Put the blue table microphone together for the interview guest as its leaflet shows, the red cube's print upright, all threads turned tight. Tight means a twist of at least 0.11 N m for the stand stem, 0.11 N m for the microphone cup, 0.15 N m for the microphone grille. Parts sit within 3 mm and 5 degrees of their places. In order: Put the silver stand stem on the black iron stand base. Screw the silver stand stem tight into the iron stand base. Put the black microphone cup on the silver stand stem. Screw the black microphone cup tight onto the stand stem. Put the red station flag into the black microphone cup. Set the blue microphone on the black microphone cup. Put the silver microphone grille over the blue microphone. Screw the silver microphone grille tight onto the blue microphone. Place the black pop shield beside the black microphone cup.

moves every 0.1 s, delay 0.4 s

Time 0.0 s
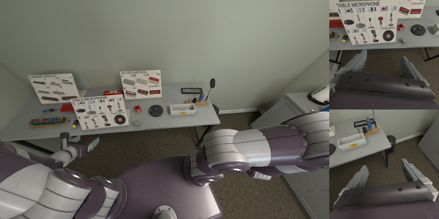C552 R597654315518565574598490484094e572549272 L390650316495565576599515494094e414547263

hold
B503498497
B509494490
B518488480
R501501504 B528481470
B537475461
B544470454
B549466447
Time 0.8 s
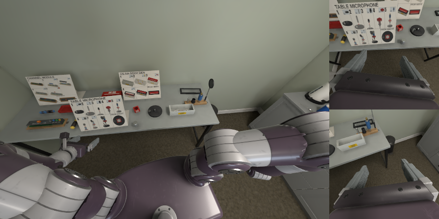C551 R597653316518564574598490484094e573549274 L391650317495565576599514494094e415547265

B553463442
B556461439
B556460438
L501499501 B556460439
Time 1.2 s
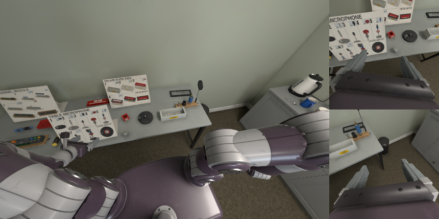C552 R597653315518565574598490484094e573549272 L391650316495565576599514494094e415547263

B554462441
B550465446
B544469452
B538474459
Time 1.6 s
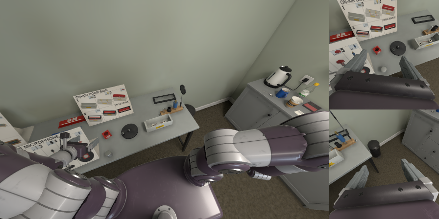C552 R597653315518565574598490484094e573549272 L391650316495565576599514494094e415547263

B530480467
B521486477
B512492487
hold
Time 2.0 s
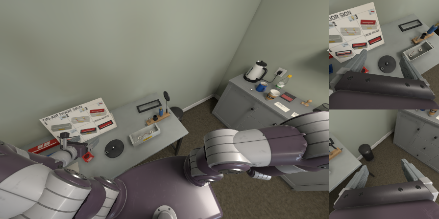C552 R597654314518565574598490484094e572549271 L390650315495565576599515494094e414547261

hold
hold
hold
hold
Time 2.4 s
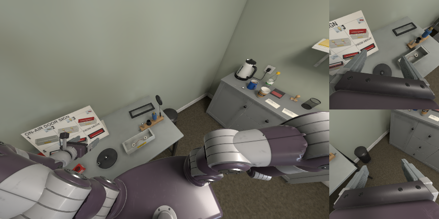C552 R597654314518565574598490484094e572549271 L390650315495565576599515494094e414547261

hold
L505502505499503498460
L510505508498507496460
L515509513497510494460
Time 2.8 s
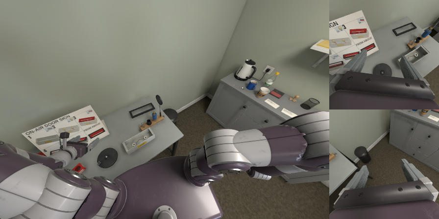C552 R597653315518565574598490484094e572549272 L390650316495565576599515494094e414547263

L519512517496512493487
L523513519494514492500
L524514520493515492500
L524515520492515493500
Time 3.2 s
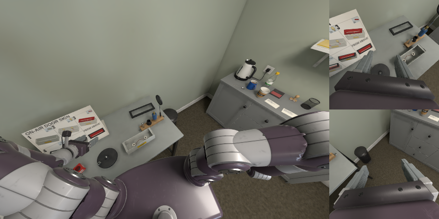C552 R597654315518565574598490484094e572549272 L394652319505567574598509485053e412548266

L525515520491515494500
L525516520490514495500
L524517520489514497500
L524518520489514498500
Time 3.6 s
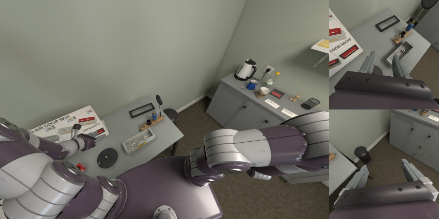C552 R597654315518565574598490484094e572549272 L404658327527572564594496465049e409552276

L524519520488514500500
L524520521488513502500
L524521522488512504500
L523522522488512506500
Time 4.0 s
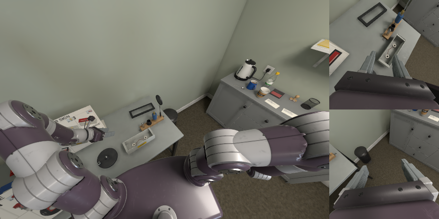C552 R597654315518565574598490484094e572549272 L415666336543579545584484448049e409556289

L523522522489512508500
L523522524491511510500
L523523525492510511500
L523523526493510513500
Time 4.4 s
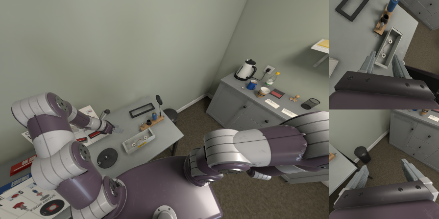C552 R597654315518565574598490484094e572549272 L425675345545587521574477436049e415564304

L523523526495509515500
L523522527498509516500
L523522528500508515500
L521519526502507514500
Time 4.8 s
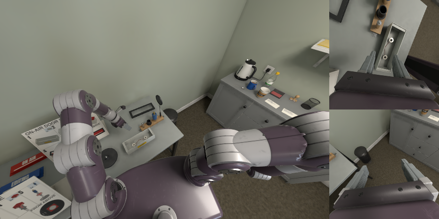C552 R597654315518565574598490484094e572549272 L434685355532595502566479428049e427573316

L518517523503506513500
L514512517503505510500
L509508511503503507500
L503503506
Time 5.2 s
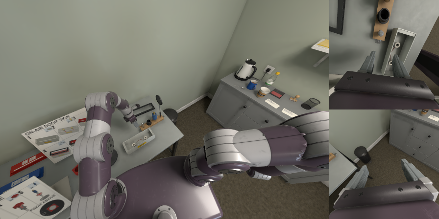C552 R597654315518565574598490484094e572549272 L444695366511599497560491421049e441583324

hold
L499499499
hold
hold
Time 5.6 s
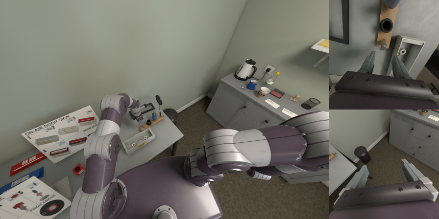C552 R597654315518565574598490484094e572549272 L448699372500600499557500417049e447589326

hold
hold
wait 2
L498498498
hold
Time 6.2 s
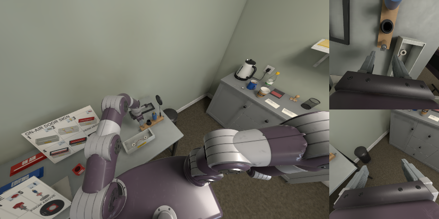C552 R597654315518565574598490484094e572549272 L448699372500600500557500418049e447589326

hold
hold
L503509502
L506519505
L506525506500501500500
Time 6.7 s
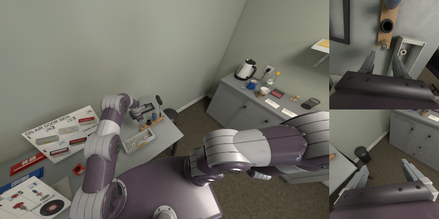C552 R597654315518565574598490484094e572549272 L448698372500600500557500418049e447588326

L505526505501501500500
L503525502
L500521500
L499516499
L499512499
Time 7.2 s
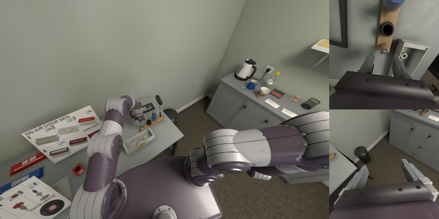C552 R597654315518565574598490484094e572549272 L450707374500600499556500417049e449598328

L500507499
hold
hold
hold
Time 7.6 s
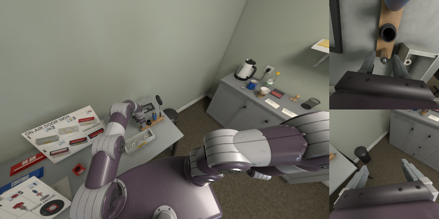C552 R597654315518565574598490484094e572549272 L450715375500600500556500417049e449605329

hold
L499501499
L499502500500500500460
L499501500500500500460
L499500500500500500469
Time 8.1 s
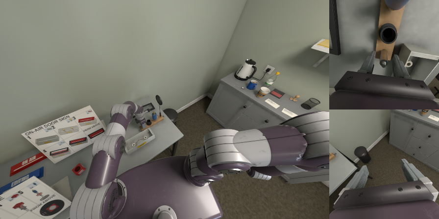C552 R597654315518565574598490484094e572549272 L451716375500600500556500417049e449606329

hold
hold
hold
hold
